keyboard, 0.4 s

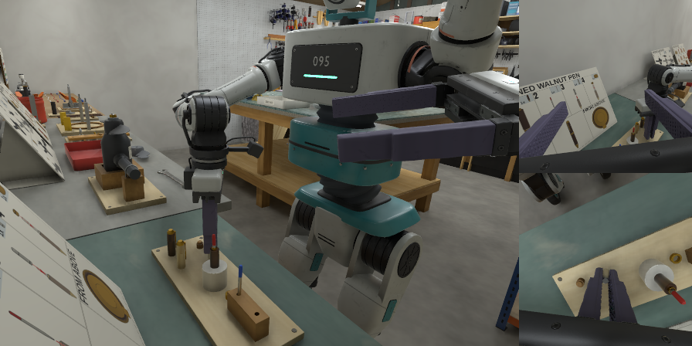R -85 341 561, 0 100 1, 6 1 -100, 11. L 96 56 346, -97 18 18, 16 -14 98, 128. Base. Camera 385, 1 32 95, 100 -4 0

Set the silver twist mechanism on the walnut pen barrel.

R> d1 r37 s4 q10 x3
